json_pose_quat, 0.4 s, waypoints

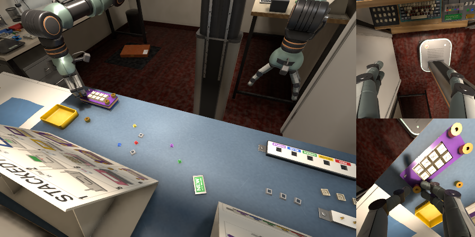R 414 -399 55, 0 0 -100, 64 77 0, 21, tips 0 -20 146, 12 18 147, -12 18 146. L 173 263 62, -1 -1 -100, -13 -99 1, 126, tips 0 75 145, 12 -74 147, -12 -74 147. Base. Camera 757 152 471, -61 -27 -75, -37 93 -3
{"right": {"position": [0.414, -0.399, 0.055], "rotation": [0.002, 0.339, 0.941, 0.000], "gripper": 0.021, "thumb": [0.000, -0.020, 0.146], "index": [0.012, 0.018, 0.147], "middle": [-0.012, 0.018, 0.146]}, "left": {"position": [0.173, 0.263, 0.062], "rotation": [0.003, 0.998, -0.066, -0.003], "gripper": 0.126, "thumb": [0.000, 0.075, 0.145], "index": [0.012, -0.074, 0.147], "middle": [-0.012, -0.074, 0.147]}, "base": [0.000, 0.000, 0.000]}

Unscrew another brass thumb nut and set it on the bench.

{"right": {"position": [0.413, -0.396, 0.055], "rotation": [0.001, 0.718, 0.696, -0.001], "gripper": 0.020}}
